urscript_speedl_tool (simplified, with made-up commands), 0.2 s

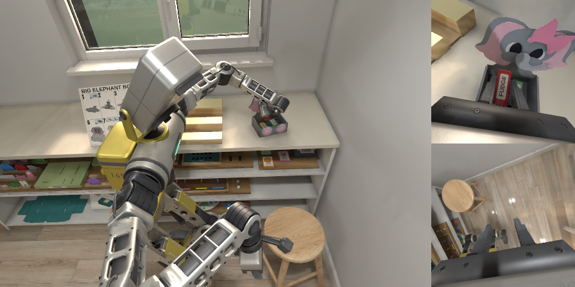R 72 707 307, 21 98 -2, -11 0 -99, 46. L 210 822 1123, -18 72 67, 96 0 26, 29. Base. Camera 923, -4 67 74, 100 5 0

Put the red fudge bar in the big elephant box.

right: speedl(in_tool([0.000, 0.000, 0.000, 0.00, 0.00, 0.00]), a=5)
right: rq_move(147)
left: speedl(in_tool([-0.021, -0.007, 0.034, 0.00, 0.00, 0.00]), a=5)
left: rq_move(197)
set_base([0.000, 0.000, 0.00])
